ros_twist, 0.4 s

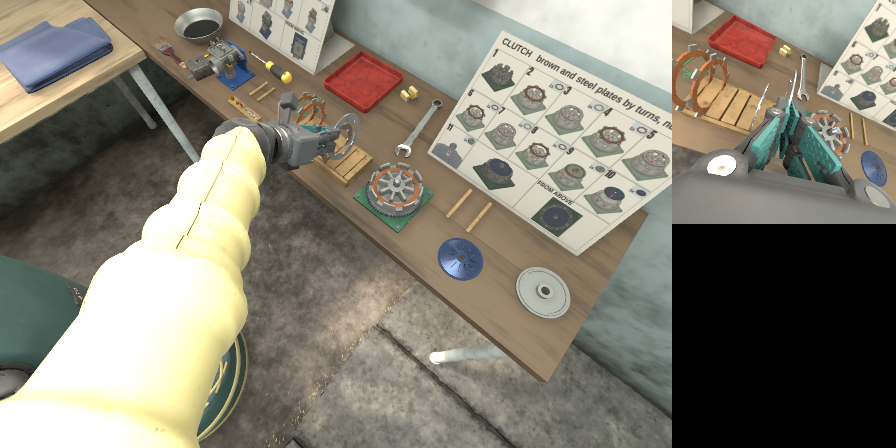R 785 -118 165, 80 5 -60, 15 -98 11, 1. Base. Camera 507 -465 691, 27 33 -91, 74 -67 -2

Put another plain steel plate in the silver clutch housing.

twist: {linear: {x: -0.008, y: -0.086, z: 0.038}, angular: {x: -0.88, y: -0.30, z: 0.44}}
gripper: {position: 0.000}
cmd_vel: {linear: {x: 0.000, y: 0.000}, angular: {z: 0.000}}
